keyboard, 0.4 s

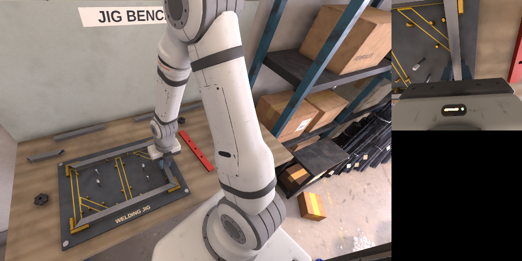R -50 652 409, 0 100 0, 89 0 46, 20. Base. Camera 671, 8 73 68, 99 -12 0

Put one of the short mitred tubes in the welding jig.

> a1 z10
